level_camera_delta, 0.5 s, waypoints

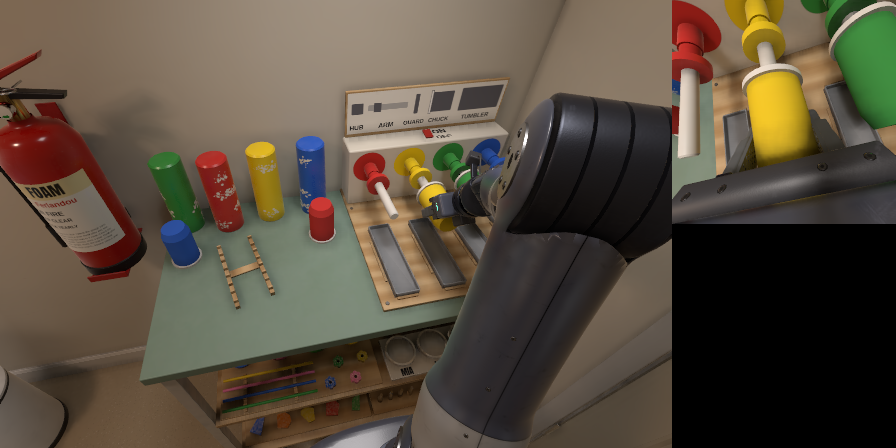R 244 510 573, -13 77 63, 98 -1 21, 59. Base. Head -12 44. Camera 637, 0 69 72, 100 0 0

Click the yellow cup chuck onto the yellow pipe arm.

R493499530500500500490 B500500500
